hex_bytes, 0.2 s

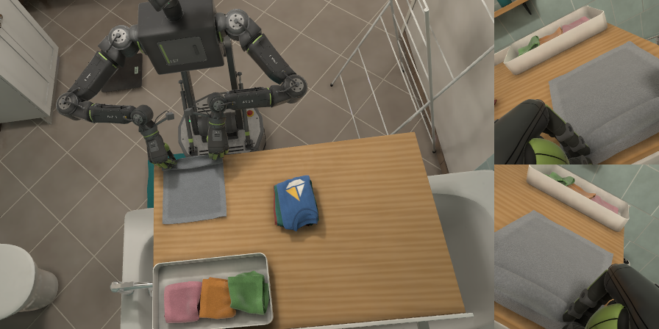R -444 1359 578, 24 97 -6, 11 -9 -99, 1, tips 16 36 125, 22 50 126, 4 52 126, -12 47 122, -28 49 110. L -287 1358 601, -23 97 -10, -11 8 99, 0, tips 18 -38 126, 22 -53 126, 8 -52 126, -13 -47 121, -28 -49 109. Base. Camera 2248, -10 92 38, 99 11 0

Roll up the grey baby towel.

8067F27D493A7FF84AFFF80080080080080080080080080080080080080080080080680D7D36CE7E67B8FFF800800800800800800800800800800800800800800800800800800
